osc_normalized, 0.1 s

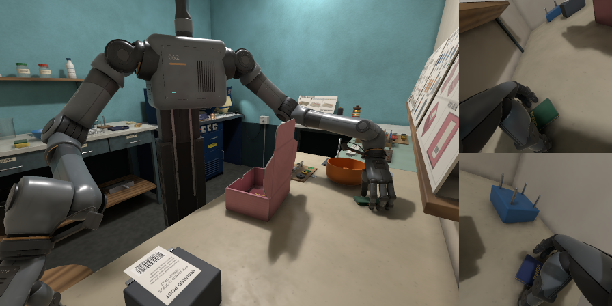R 587 -435 837, 8 9 -99, 83 -56 1, 85, tips 17 -4 124, 28 98 125, 6 98 124, -17 98 121. L 565 440 836, 0 -1 -100, -77 64 -1, 72, tips 17 -3 124, 28 -91 125, 6 -92 125, -17 -93 121. Base. Camera 911 -288 1204, -84 46 -30, 48 87 -1

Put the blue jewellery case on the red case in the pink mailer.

[0.000, 0.000, 0.000, 0.000, 0.000, 0.000, -0.77, 0.000, 0.000, 0.000, 0.000, 0.000, 0.000, 0.000, 0.000, 0.000, 0.000, 0.000, 0.000, 0.000, 0.000, 0.000, 0.001, 0.006, -0.001, -0.57, 0.000, 0.000, 0.000, 0.000, 0.000, 0.000, 0.000, 0.000, 0.000, 0.000, 0.000, 0.000, 0.000, 0.000, 0.000]
